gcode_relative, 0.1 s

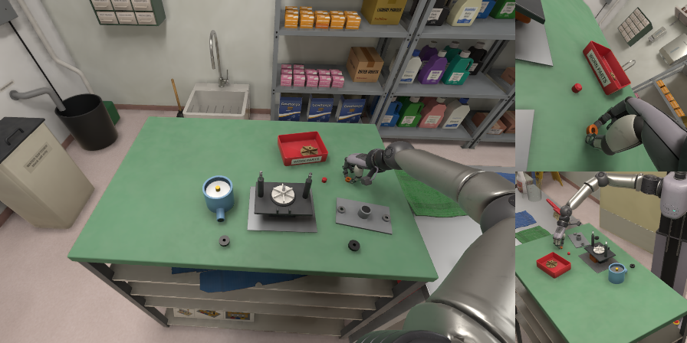R 494 -493 12, 0 0 -100, 100 9 0, 6, tips 12 25 105, 13 50 105, 5 37 60, -8 34 53. Base. Head -22 48. Camera 122 -32 616, 62 -25 -74, -38 -93 0

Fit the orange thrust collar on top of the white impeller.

G91 G1 X-0.1 Y-0.1 Z0.8 A0.0 B0.0 C0.0 S0.0
M100 (middle) 0.0 0.0 -1.2
M100 (ring) 0.0 0.1 -1.4
